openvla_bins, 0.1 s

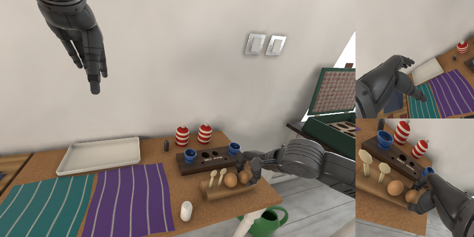R 247 208 519, -6 86 51, -19 -51 84, 38, tips 15 18 124, 24 71 125, 7 71 125, -10 41 60, -22 41 54. L -173 -86 310, -7 86 51, 32 50 -80, 96, tips 15 12 123, 21 -106 124, 4 -106 125, -13 -107 122, -28 -104 102. Base. Head -19 19. Camera 479, 7 -86 -51

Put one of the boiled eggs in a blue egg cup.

128 123 125 128 128 128 61 128 128 128 128 128 128 128 128 128 128 128 128 128 128 128 128 128 128 128 128 128 255 128 128 128 128 128 128 128 128 128 128 128 128 128 128 128 128 128 128 128 128
